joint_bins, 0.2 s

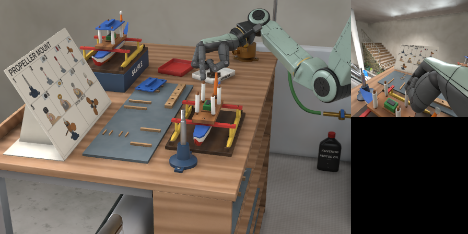R joints 31 17 98 62 -94 -25, 601 -47 165, 2 64 -77, 91 31 28, 0, tips 27 53 96, 23 57 149, 8 52 90, -14 48 80. Torso joints 676. Base. Camera -31 1499 804, 39 -82 -42, -91 -42 -1

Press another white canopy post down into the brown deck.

128 128 125 128 130 125 0 128 128 128 128 128 128 128 128 128 128 128 128 128 128 128 128
